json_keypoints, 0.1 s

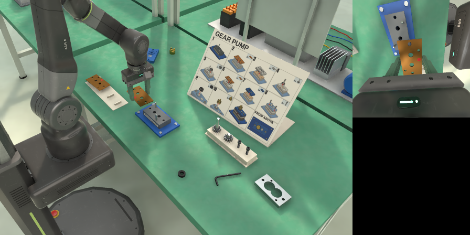R 366 -9 108, 0 1 -100, -100 8 0, 58. Base. Camera -110 -808 879, 46 55 -70, 78 -63 1
{"arm": {"points": [366.1, -10.0, 228.5, 404.9, -11.9, 108.5, 327.3, -5.9, 108.5]}, "base": [0.0, 0.0, 0.000]}

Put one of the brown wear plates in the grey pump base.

{"arm": {"points": [385.8, -56.0, 226.2, 418.8, -57.2, 106.2, 352.8, -55.9, 106.2]}, "base": [-0.1, 0.0, 0.000]}
